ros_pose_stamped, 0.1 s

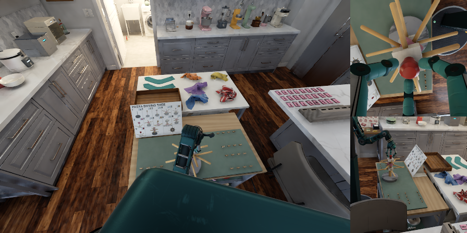R 43 -445 309, 0 0 -100, 29 96 0, 39, tips 0 -28 152, 24 14 152, -24 14 152. Base. Head -75 50. Camera 50 -75 1003, 16 -62 -77, -97 -25 0
pose: {position: {x: 0.0426, y: -0.4450, z: 0.3092}, orientation: {x: 0.146, y: 0.989, z: 0.002, w: 0.001}}
gripper: {position: 0.0395}
thumb: {thumb_x: 0.0000, thumb_y: -0.0279, thumb_z: 0.1517}
index: {index_x: 0.0244, index_y: 0.0141, index_z: 0.1519}
middle: {middle_x: -0.0242, middle_y: 0.0140, middle_z: 0.1520}
base: {forward: 0.0000, left: 0.0000, turn_left: 0.000}
head: {pan: -1.314, tilt: 0.872}

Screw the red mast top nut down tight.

pose: {position: {x: 0.0419, y: -0.4436, z: 0.3086}, orientation: {x: 0.147, y: 0.989, z: 0.002, w: 0.001}}
gripper: {position: 0.0406}
thumb: {thumb_x: 0.0000, thumb_y: -0.0287, thumb_z: 0.1527}
index: {index_x: 0.0253, index_y: 0.0140, index_z: 0.1529}
middle: {middle_x: -0.0237, middle_y: 0.0138, middle_z: 0.1520}
